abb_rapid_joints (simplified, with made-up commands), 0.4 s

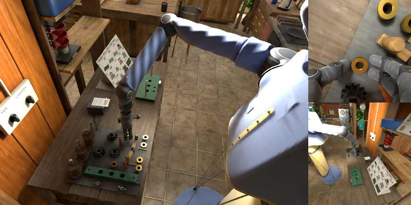R joints 90 25 -124 99 -55 -4 41, 713 -104 43, -2 2 -100, -51 86 3, 39, tips 0 -32 176, 15 30 178, -15 30 178. Torso joints 908. Base. Camera 396 560 1116, 16 -67 -73, -95 -31 7
MoveAbsJ [90.1,24.8,-124.2,98.6,-55.2,-3.7,41.2], v10, fine, tool0;
g_MoveTo 39.2;
Set_thumb [0.0,-31.7,176.5];
Set_index [15.2,30.0,177.7];
Set_middle [-15.2,30.1,177.7];
Set_torso [908.2];
Set_base [0.0,0.0,0.0];

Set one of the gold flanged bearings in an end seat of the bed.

MoveAbsJ [89.9,24.8,-124.3,98.4,-55.0,-3.9,41.0], v10, fine, tool0;
g_MoveTo 30.9;
Set_thumb [0.0,-26.7,176.5];
Set_index [15.2,26.0,177.8];
Set_middle [-15.2,26.0,177.8];
